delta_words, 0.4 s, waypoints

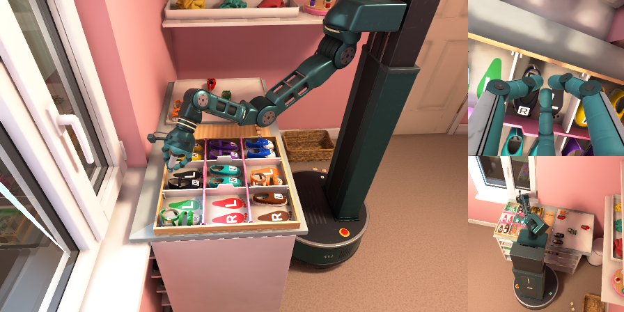R -209 665 729, -36 93 0, 14 5 99, 9, tips 0 -13 151, 11 6 151, -11 6 151. Base. Camera 758, 0 65 76, 100 1 0

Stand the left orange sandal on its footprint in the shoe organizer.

R left 11 away 158 tipnear 2 cw 23 tipright 10 open 5t500498501i503501501m498502501 B500500500
